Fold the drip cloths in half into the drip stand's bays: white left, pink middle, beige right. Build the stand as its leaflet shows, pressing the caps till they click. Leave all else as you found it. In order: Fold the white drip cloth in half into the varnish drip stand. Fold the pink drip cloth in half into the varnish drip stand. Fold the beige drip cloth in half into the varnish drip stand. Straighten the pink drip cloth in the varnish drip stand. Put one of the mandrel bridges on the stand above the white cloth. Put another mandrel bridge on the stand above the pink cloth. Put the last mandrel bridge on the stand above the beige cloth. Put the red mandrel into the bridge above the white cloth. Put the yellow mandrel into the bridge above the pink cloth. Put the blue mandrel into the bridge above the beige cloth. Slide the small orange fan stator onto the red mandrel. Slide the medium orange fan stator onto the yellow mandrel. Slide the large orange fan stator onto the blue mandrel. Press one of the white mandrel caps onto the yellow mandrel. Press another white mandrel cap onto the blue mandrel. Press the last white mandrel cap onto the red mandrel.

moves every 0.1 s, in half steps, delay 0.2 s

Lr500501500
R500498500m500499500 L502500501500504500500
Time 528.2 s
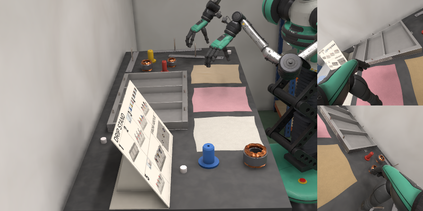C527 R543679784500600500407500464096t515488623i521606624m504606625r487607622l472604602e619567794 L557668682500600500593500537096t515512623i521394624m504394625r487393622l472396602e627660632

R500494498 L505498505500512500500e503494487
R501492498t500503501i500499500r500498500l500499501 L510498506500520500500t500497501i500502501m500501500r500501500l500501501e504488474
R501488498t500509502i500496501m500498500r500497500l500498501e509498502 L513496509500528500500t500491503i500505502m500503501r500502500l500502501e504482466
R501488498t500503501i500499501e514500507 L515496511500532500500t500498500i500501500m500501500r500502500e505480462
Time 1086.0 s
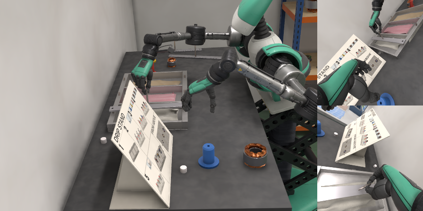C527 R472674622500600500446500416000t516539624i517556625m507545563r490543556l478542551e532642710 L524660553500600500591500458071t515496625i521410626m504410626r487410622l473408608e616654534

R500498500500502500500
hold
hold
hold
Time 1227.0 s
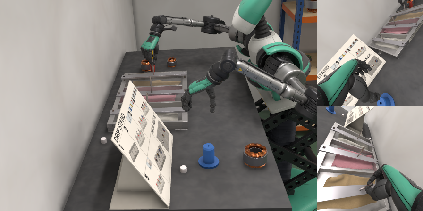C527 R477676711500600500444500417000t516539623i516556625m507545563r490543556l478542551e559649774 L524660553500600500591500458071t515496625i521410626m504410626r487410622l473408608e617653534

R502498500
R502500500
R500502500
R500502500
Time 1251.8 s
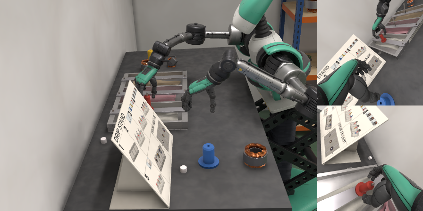C527 R473682622498600500422499437049t515515624i524579625m506579625r490540566l478539559e533641713 L524660553500600500591500458071t515496625i521410626m504410626r487410622l473408608e617653534

R500480502m500501500
R500458502t500498500i500501500m500502500
R501434504
R501424512502502500500
R503438543501504498500e506466530
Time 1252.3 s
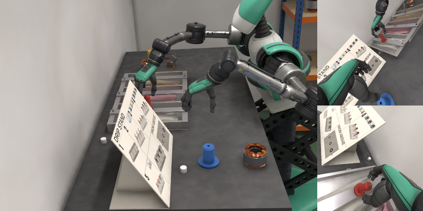C527 R473676622498600500422499437051t515514624i524580625m506580625r490540566l478539559e533638712 L524660553500600500591500458071t515496625i521410626m504410626r487410622l473408608e617653534

R505462575500506498500i500501500
R505482594500508500500
R505488594502508500500
R507494591501508498500
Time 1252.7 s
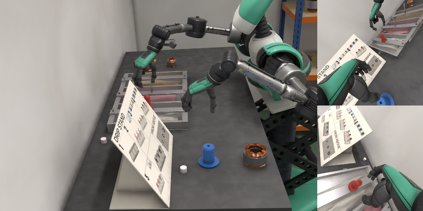C527 R473665633499600500420499440053t515513624i524581625m506581625r490540566l478539559e534634724 L524660553500600500591500458071t515496625i521410626m504410626r487410622l473408608e617653534

R507498591501510498500e518498578
R505502594500512498500
R506500596500514498500
R505500594502514500500
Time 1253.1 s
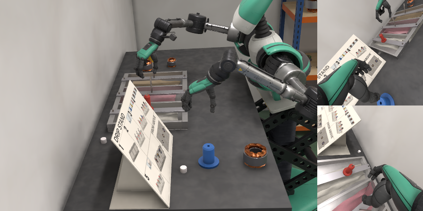C527 R474664653499600501416500446053t515513624i524581625m506581625r490540566l478539559e538634741 L524660553500600500591500458071t515496625i521410626m504410626r487410622l473408608e617653534

R503500592502514500500
R503500592500514500500e535502563
R503500592500514498500
R503500592501514498500
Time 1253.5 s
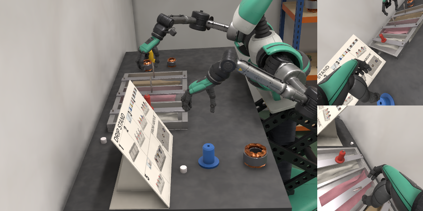C527 R475664670499600501411500454053t515513624i524581625m506581625r490540566l478539559e542636752 L524660553500600500591500458071t515496625i521410626m504410626r487410622l473408608e617653534

R503500592502514500500
R501498593502514500500
R501498593500514500500e540504543
R501500591500514500500
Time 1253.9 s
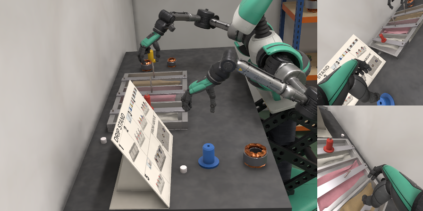C527 R476664690499600501407500464053t515513624i524581625m506581625r490540566l478539559e550637764 L524660553500600500591500458071t515496625i521410626m504410626r487410622l473408608e617653534

R501500593500514500500
R501500593500514500500
R501498591500514500500
R499500591502516500500
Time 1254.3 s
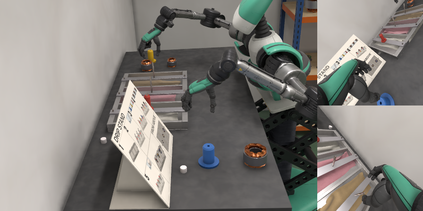C527 R476664713499600501403500475053t515513624i524581625m506581625r490540566l478539559e562640775 L524660553500600500591500458071t515496625i521410626m504410626r487410622l473408608e617653534

R499502593502516500500e535506524
R499504593500516500500e537500522
R497504592500516500500
R497504592500514500500
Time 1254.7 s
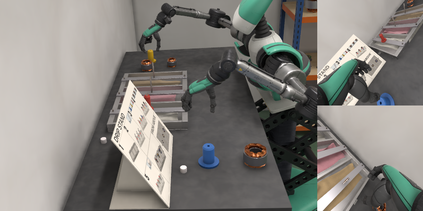C527 R475664730499600501401500485053t515513624i524581625m506581625r490540566l478539559e567641780 L524660553500600500591500458071t515496625i521410626m504410626r487410622l473408608e617653534

R495512592502514500500
R492510591500516500500
R494512590500516500500
R497514592500516500500
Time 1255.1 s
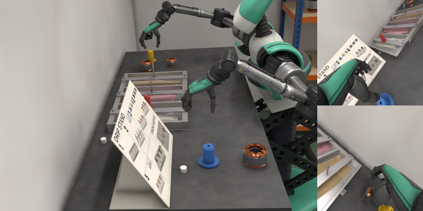C527 R474666752500600501400500497053t515513624i524581625m506581625r490540566l478539559e575643784 L524660553500600500591500458071t515496625i521410626m504410626r487410622l473408608e617652534

R496514590500516500500
R494516590500516500500
R494518590502514501500
R494522588502512501500
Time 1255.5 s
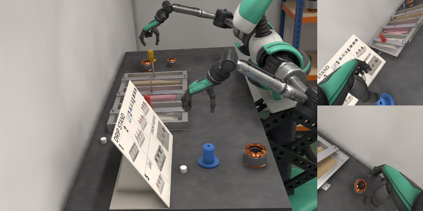C527 R473669772500600500400500509053t515513624i524581625m506581625r490540566l478539559e578645785 L524660553500600500591500458071t515496625i521410626m504410626r487410622l473408608e617652534

R495528586500512500500
R497538583500510500500
R497544577502508501500
R497538561502506501500
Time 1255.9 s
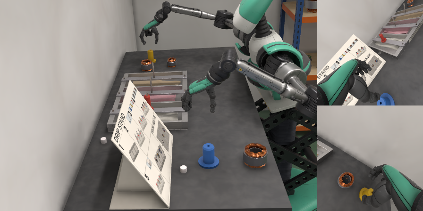C527 R472673789500600500402500518053t515513624i524581625m506581625r490540566l478539559e578646785 L524660553500600500591500458071t515496625i521410626m504410626r487410622l473408608e617652534

R498528542
R499516521500502500500e500496500
hold
R500496502
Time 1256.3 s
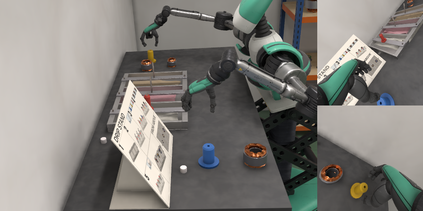C527 R471682803500600501402500522053t515513624i524581625m506581625r490540566l478539559e578647785 L524660553500600500591500458071t515496625i521410626m504410626r487410622l473408608e617652534

hold
hold
hold
R500506498
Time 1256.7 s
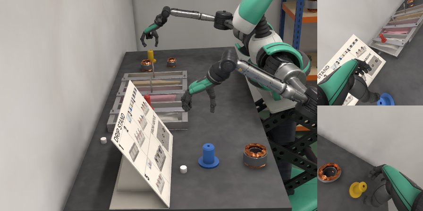C527 R471682803500600501403500522053t515513624i524581625m506581625r490540566l478539559e578647785 L524660553500600500591500458071t515496625i521410626m504410626r487410622l473408608e617653534

R498510499
R496516501
R496520499i500499500m500499500
R498522499
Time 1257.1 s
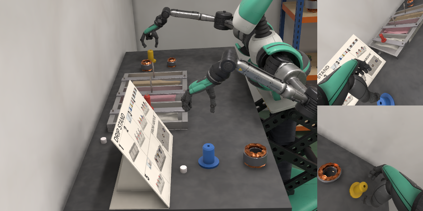C527 R471684803500600501403500522053t515513624i524581625m506581625r490540566l478539559e577647785 L524660553500600500591500458071t515496625i521410626m504410626r487410622l473408608e617653534

R498522499t500501500
R500522500
R500522500
R500522502t501505500i500498501m500497500r500500499
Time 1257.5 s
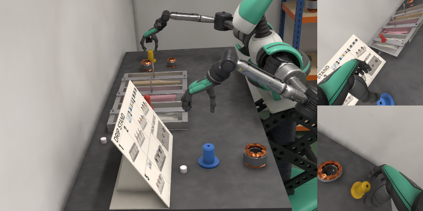C527 R470689803500600501403500522052t515513624i524580625m506580625r490540566l478539559e577649785 L524660553500600500591500458071t515496625i521410626m504410626r487410622l473408608e617653534

R500522500t500501500i500499500m500499500r500500501
R500518500t500504500i500498500m500498500r499500500
R500512500t500499500i500499500m500501500r500500501
Ri500501500
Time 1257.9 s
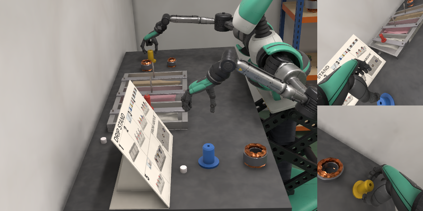C527 R470694803500600501403500522047t515516624i524579625m506578625r490540566l478539559e578650785 L524660553500600500591500458071t515496625i521410626m504410626r487410622l473408608e617653534

Ri500501500m500501500
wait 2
R501500498t500502500i500499500m500499500
Rt501507500i500497500m500497500r500500498l501500499
R501500498t500505500i500495500m500495500r500500499l501500500
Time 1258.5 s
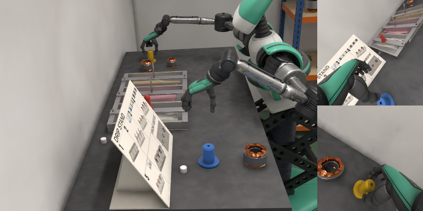C527 R470695803500600501403500522049t515515624i524579625m506579625r490540566l478539559e578650785 L524660553500600500591500458071t515496625i521410626m504410626r487410622l473408608e617653534

Rt500504500i500495500m500495500r500500501
Rt500503500i500495500m500495500r500500501l500500501
Ri500499500m500499500
Rt500509499i499496500m500496499r500500498l500500499
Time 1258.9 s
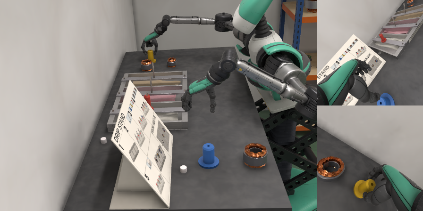C527 R470695803500600501403500522039t515520624i524574625m506574625r490540566l479539559e578650786 L524660553500600500591500458071t515496625i521410626m504410626r487410622l473408608e617653534

Rt500503500i500496500m500496500r499500500l500499500
Rt499500500i500495500m500495500r500500501l500500501
Rt500501500i500499500m499500500r500500501l500500501
Rt501509498i500498499m500498499r500501499l500501499
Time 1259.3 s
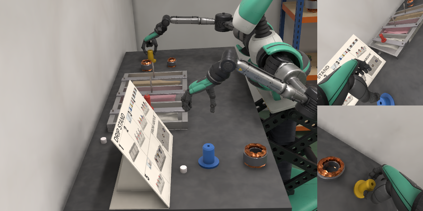C527 R470695803500600501403500522030t515525624i524570625m506570625r490540566l479539559e578650786 L524660553500600500591500458071t515496625i521410626m504410626r487410622l473408608e617653534

Rt501516496i499496499m500495498r500500497l501500497
Rt501517495i499493498m500493497l501500497
Rt501515496r500500497l501500497
Rt501515496i499491498m500491497r500500497
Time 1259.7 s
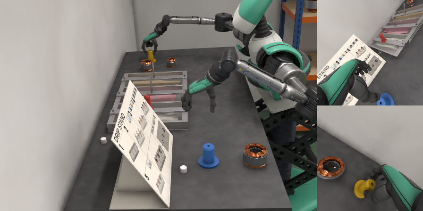C527 R470695803500600501403500522028t515527624i523570625m506570625r490540564l479539558e578650786 L524660553500600500591500458071t515496625i521410626m504410626r487410622l473408608e617653534

Rr500500497l501500498
Rm500492498r500500497l500500498
hold
Rr500501497l500500498
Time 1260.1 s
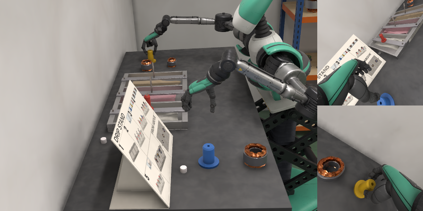C527 R470695803500600501403500522027t515527624i523569625m506570625r490540560l479540554e578650786 L524660553500600500591500458071t515496625i521410626m504410626r487410622l473408608e617653534

hold
hold
Ri499492498r500501498l500501499
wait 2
R502496500r499501499l500501499
R502490500
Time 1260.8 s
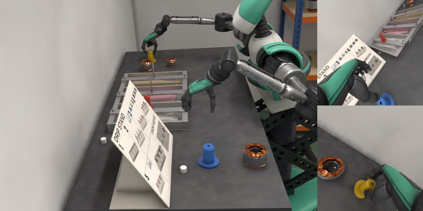C527 R470695803500600501403500522027t515527624i523569625m506570625r490541557l478540552e578650786 L524660553500600500591500458071t515496625i521410626m504410626r487410622l473408608e617653534

R500482500498500500500
R500474500
R500466500
R502458500500498500500
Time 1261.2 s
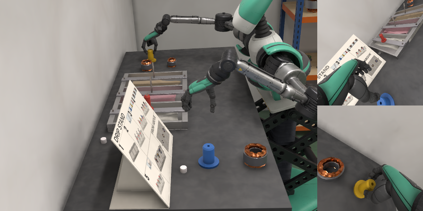C527 R470693803500600500403500522027t515527624i523569625m506570625r490542556l478541551e578649785 L524660553500600500591500458071t515496625i521410626m504410626r487410622l473408608e617653534

R502450493500496500500
R502444485500494500500
R503440470500494500500
R506440457500492500500
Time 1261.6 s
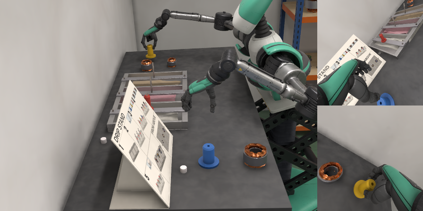C527 R470685802500600500402500521027t515527624i523569625m506570625r490542556l478541551e578648785 L524660553500600500591500458071t515496625i521410626m504410626r487410622l473408608e617653534

R506442445500490500500
R508448434500490500500e504484501
R506456426500490500500
R505462424500488498500
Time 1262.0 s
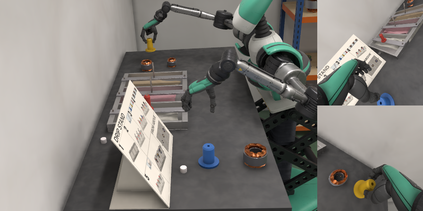C527 R471671792499600500401499514027t515527624i523569625m506570625r490542556l478541551e578645785 L524660553500600500591500458071t515496625i521410626m504410626r487410622l473408608e617653534

R505468422500488498500
R506470420498490500500
R506474418498490500500
R506478418500490500500
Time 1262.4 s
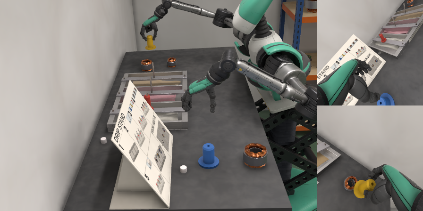C527 R473663775500600500400500506027t515527624i523569625m506570625r490542556l478541551e577643785 L524660553500600500591500458071t515496625i521410626m504410626r487410622l473408608e617653534

R505480416500490500500
R505484416500490498500e483484492
R507486416500490498500
R507486416498488500500
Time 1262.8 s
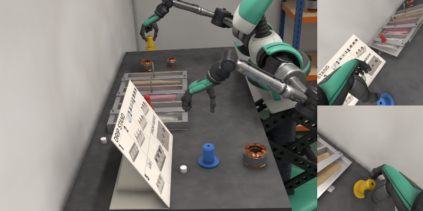C527 R474659757499600500400499499027t515527624i523569625m506570625r490542556l478541551e573641783 L524660553500600500591500458071t515496625i521410626m504410626r487410622l473408608e617653534

R507490416498488500500
R507492416500488500500
R507492416500488500500
R507492416500488500500
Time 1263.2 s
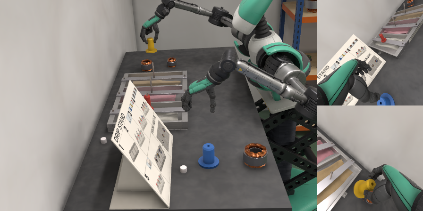C527 R475657739500600500400500491027t515527624i523569625m506570625r490542556l478541551e569639780 L524660553500600500591500458071t515496625i521410626m504410626r487410622l473408608e617653534

R505492416500490500500
R505494414498490500500e469484475
R503496415498488500500e471484474
R503496415500488500500e468488471
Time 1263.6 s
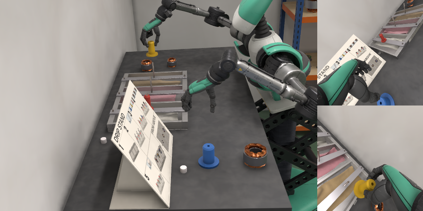C527 R477655723500600500401500483027t515527624i523569625m506570625r490542556l478541551e564638777 L524660553500600500591500458071t515496625i521410626m504410626r487410622l473408608e617653534

R501500415500490500500e462490464
R499498416498490500500e463486462
R499500416498490500500
R499500416498490500500
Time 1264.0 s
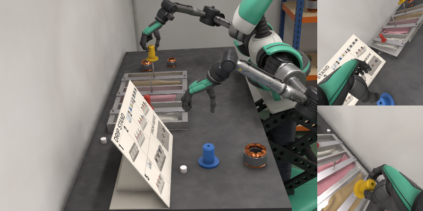C527 R477655704500600500403500475027t515527624i523569625m506570625r490542556l478541551e556635770 L524660553500600500591500458071t515496625i521410626m504410626r487410622l473408608e617653534

R500500418500492500500
R499500424500492500500
R499502432
R501506438
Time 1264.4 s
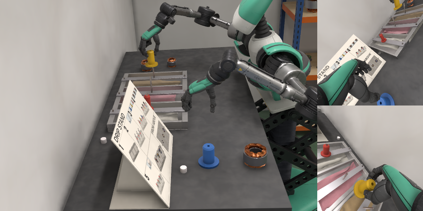C527 R477655686500600500405500469027t515527624i523569625m506570625r490542556l478541551e549633761 L524660553500600500591500458071t515496625i521410626m504410626r487410622l473408608e617653534

R501506448e483490467
R499506457e486490470
R499504465t502515496m500491497r500501500e490494478
R501506473
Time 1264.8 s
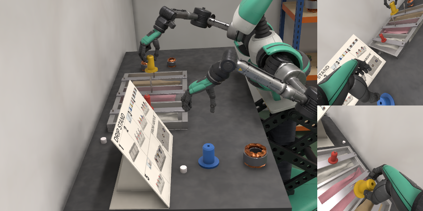C527 R477657672500600500406500466027t515527624i523569625m506570625r490542556l478541551e543631751 L524660553500600500591500458071t515496625i521410626m504410626r487410622l473408608e617653534

R500500484
R500502492
R501500498
hold
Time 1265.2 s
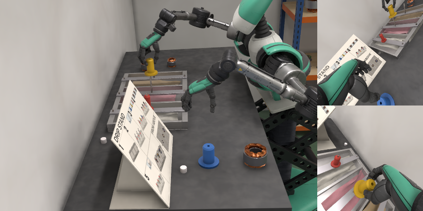C527 R477658666500600500406500467027t516527624i524569625m507569625r490543556l478541551e541631748 L524660553500600500591500458071t515496625i521410626m504410626r487410622l473408608e617653534

hold
R500498500
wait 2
R500500500500500502500
R499504502
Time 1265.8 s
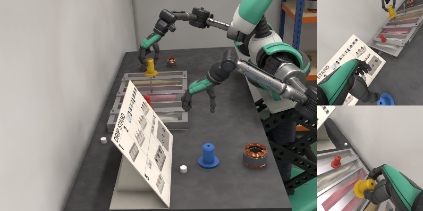C527 R477658666500600499406500467027t516527624i524569625m507569625r490543556l478541551e541631748 L524660553500600500591500458071t515496625i521410626m504410626r487410622l473408608e617653534

R499506502502500501500
R499504502
R498504500502500501500
R498504500
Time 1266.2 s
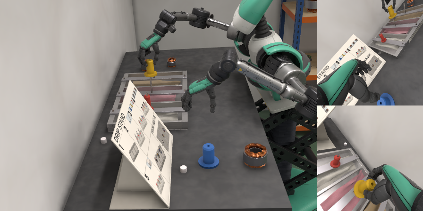C527 R476659667499600501406499467027t516527624i524569625m507569625r490543556l478541551e541631748 L524660553500600500591500458071t515496625i521410626m504410626r487410622l473408608e617653534

hold
hold
hold
hold
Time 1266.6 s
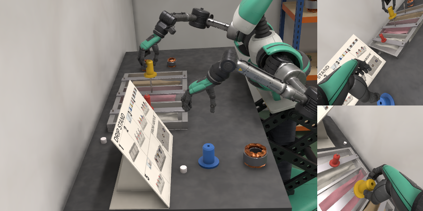C527 R476660667498600501406499467027t516527624i524569625m507569625r490543556l478541551e541631748 L524660553500600500591500458071t515496625i521410626m504410626r487410622l473408608e617653534

hold
R500500502
R500502502t500515496
R500504500
R500504500
R500504500
R500506500
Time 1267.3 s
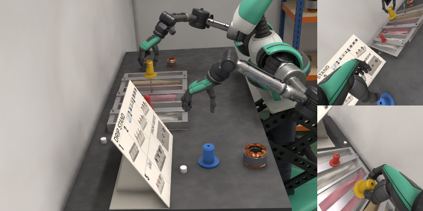C527 R476661667498600501406499467027t516527624i524569625m507569625r490543556l478541551e541632748 L524660553500600500591500458071t515496625i521410626m504410626r487410622l473408608e617653534

R500506500
R500506502
R500508502
R500510500
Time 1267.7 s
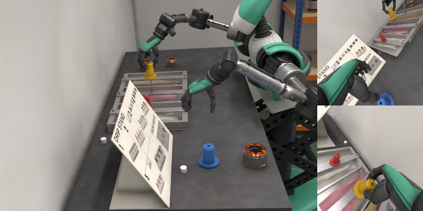C527 R476662667498600501406499467027t515527624i524569625m507569625r490543556l478541551e541633748 L524660553500600500591500458071t515496625i521410626m504410626r487410622l473408608e617653534

R500510500
R502510500
R502510500
R500510500
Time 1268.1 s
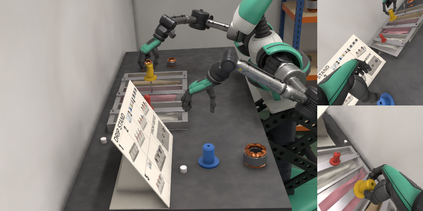C527 R476665667498600501406499467027t515527624i524569625m507569625r490543556l478541551e541634748 L524660553500600500591500458071t515496625i521410626m504410626r487410622l473408608e617653534

R500510500
R500510500
R502508500
hold
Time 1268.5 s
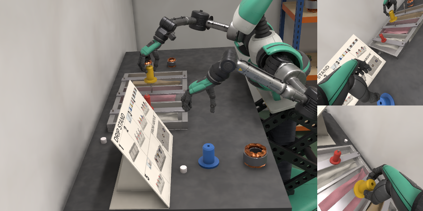C527 R476667667498600501406499467027t515527624i524569625m507569625r490543556l478541551e541635749 L524660553500600500591500458071t515496625i521410626m504410626r487410622l473408608e617653534

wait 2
R500500500
R500504500
R500510500
R500510502
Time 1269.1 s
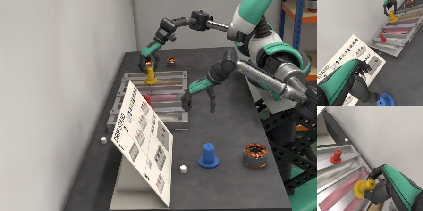C527 R476668667498600501406499467027t515527624i524569625m507569625r490543556l478541551e541635749 L524660553500600500591500458071t515496625i521410626m504410626r487410622l473408608e617653534

R500510502
R500510500
R500510500
R502510500
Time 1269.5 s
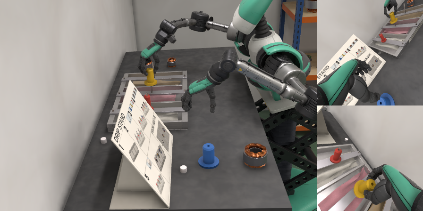C527 R476671667498600501406499467027t515527624i524569625m507569625r490543556l478541551e541637749 L524660553500600500591500458071t515496625i521410626m504410626r487410622l473408608e617653534

R502510500
R500510500
R500510500e500498500
R500510500e503494503
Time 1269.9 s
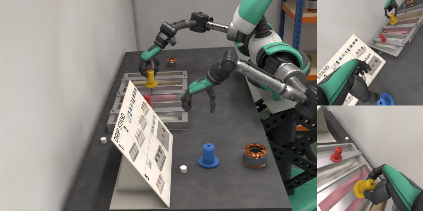C527 R476673667498600501406499467027t515527624i524569625m507569625r490543556l478541551e541637750 L524660553500600500591500458071t515496625i521410626m504410626r487410622l473408608e617653534

R500510500e500500500
R500508502
R500510502
R500510500
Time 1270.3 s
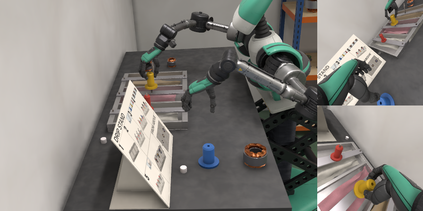C527 R475675667498600501406499467027t515527624i523569625m507569625r490543556l478541551e541637750 L524660553500600500591500458071t515496625i521410626m504410626r487410622l473408608e617653534

R500510500
R502510500
R500510500
R500510500
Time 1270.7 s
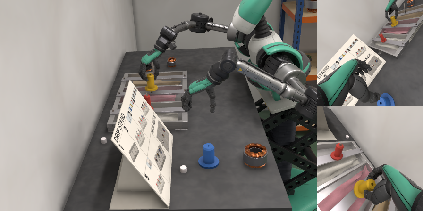C527 R475678667498600501406499467027t515527624i523569625m507569625r490543556l478541551e541639750 L524660553500600500591500458071t515496625i521410626m504410626r487410622l473408608e617653534

R500510500t502515496i499493499m499491496
R500510500
R500510500
R502510500
